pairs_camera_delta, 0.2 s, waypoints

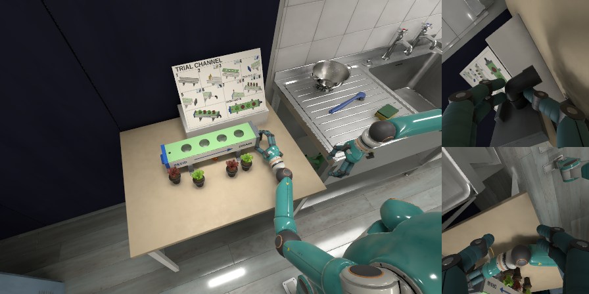R 458 75 908, -30 54 79, -8 81 -59, 64, tips 0 -41 146, 12 40 147, -12 40 147. L 194 -57 1097, -37 -79 49, -55 61 56, 25, tips 0 21 143, 12 -23 147, -12 -20 146. Base. Camera 933, -2 -59 -81

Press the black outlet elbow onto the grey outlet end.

R: position x=+0 y=-1 z=-1 rotation rx=+0.1 ry=+0.0 rz=+0.0 grip=+1 thumb thumb_x=+0 thumb_y=+0 thumb_z=+0 index index_x=+0 index_y=+0 index_z=+0 middle middle_x=+0 middle_y=+1 middle_z=+0 | L: position x=+4 y=+2 z=-5 rotation rx=-3.0 ry=+0.9 rz=-0.6 grip=-1 thumb thumb_x=+0 thumb_y=+0 thumb_z=+0 index index_x=+0 index_y=+0 index_z=+0 middle middle_x=+0 middle_y=+0 middle_z=+0 | base forward=+0 left=+0 turn_left=+0.0
